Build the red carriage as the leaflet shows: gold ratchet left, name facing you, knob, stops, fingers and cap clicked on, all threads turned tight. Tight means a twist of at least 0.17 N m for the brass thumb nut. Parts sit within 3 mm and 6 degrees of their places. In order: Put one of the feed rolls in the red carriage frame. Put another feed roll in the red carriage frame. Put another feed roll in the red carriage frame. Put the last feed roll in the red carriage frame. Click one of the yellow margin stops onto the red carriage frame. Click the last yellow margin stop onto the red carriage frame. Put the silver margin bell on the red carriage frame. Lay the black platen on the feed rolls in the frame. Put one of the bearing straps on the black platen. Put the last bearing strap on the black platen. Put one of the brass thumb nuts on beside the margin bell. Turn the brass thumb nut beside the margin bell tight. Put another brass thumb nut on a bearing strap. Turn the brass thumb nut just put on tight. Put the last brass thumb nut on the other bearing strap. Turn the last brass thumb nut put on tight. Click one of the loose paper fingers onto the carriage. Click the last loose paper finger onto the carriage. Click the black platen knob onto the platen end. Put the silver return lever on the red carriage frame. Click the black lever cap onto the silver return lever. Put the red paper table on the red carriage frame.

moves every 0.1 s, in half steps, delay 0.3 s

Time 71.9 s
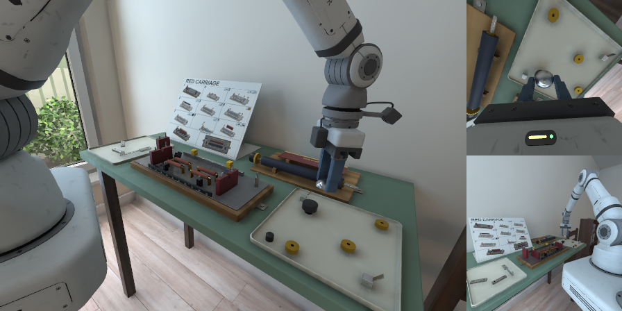C522 R550556359500600499501499400040e480439337

R408502560499488502500
R415506555502488501500
R425512548502490501500
R449520534500492500500
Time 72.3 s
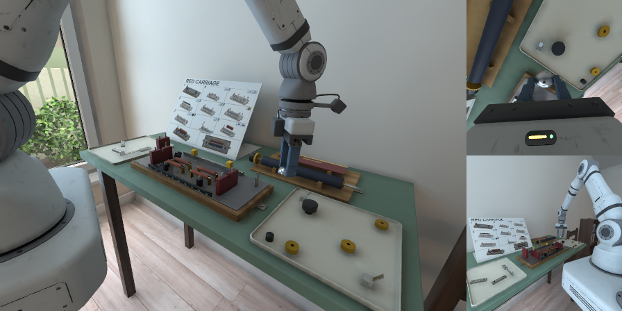C522 R531556371499600499510499400040e470433342

R473524519
R491518505
R499506502502500501500
R500500500
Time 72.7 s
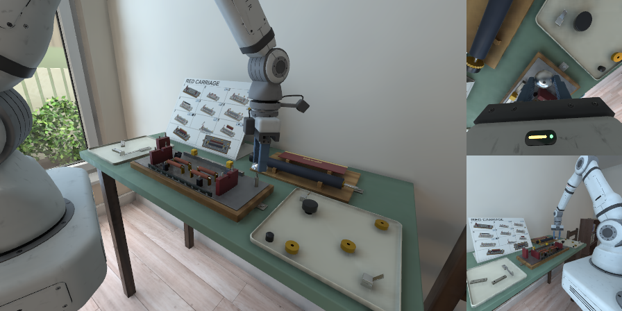C522 R520559379500600499515499401040e466432346

hold
hold
R501506498
R500512497
